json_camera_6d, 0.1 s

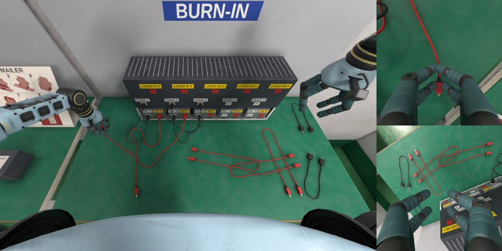R 349 -56 400, 0 54 84, -91 -36 23, 29, tips 18 -23 131, 19 23 131, -19 23 131, -19 -23 131. L -419 20 699, 1 55 83, -86 43 -28, 0, tips 19 0 129, 19 -7 132, -19 -11 130, -19 11 130. Base. Head 0 57. Camera 650, 0 -55 -84
{"right": {"position": [0.349, -0.056, 0.400], "rotation": [-0.424, 0.761, -0.491, -0.906, -0.357, 0.229], "gripper": 0.029, "thumb": [0.018, -0.023, 0.131], "index": [0.019, 0.023, 0.131], "middle": [-0.019, 0.023, 0.131], "ring": [-0.019, -0.023, 0.131]}, "left": {"position": [-0.419, 0.020, 0.699], "rotation": [0.507, 0.718, -0.478, -0.862, 0.425, -0.276], "gripper": 0.000, "thumb": [0.019, 0.000, 0.129], "index": [0.019, -0.007, 0.132], "middle": [-0.019, -0.011, 0.130], "ring": [-0.019, 0.011, 0.130]}, "base": [0.000, 0.000, 0.000], "head": [-0.001, 0.988]}

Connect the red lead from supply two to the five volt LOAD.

{"right": {"position": [0.349, -0.056, 0.400], "rotation": [-0.424, 0.761, -0.491, -0.906, -0.357, 0.228], "gripper": 0.029, "thumb": [0.018, -0.024, 0.131], "index": [0.019, 0.023, 0.131], "middle": [-0.019, 0.023, 0.131], "ring": [-0.019, -0.023, 0.131]}, "left": {"position": [-0.395, 0.013, 0.684], "rotation": [0.477, 0.731, -0.488, -0.879, 0.400, -0.260], "gripper": 0.000, "thumb": [0.019, -0.037, 0.093], "index": [0.019, 0.044, 0.064], "middle": [-0.019, 0.039, 0.072], "ring": [-0.019, -0.039, 0.071]}, "base": [0.000, 0.000, 0.000], "head": [-0.001, 0.988]}
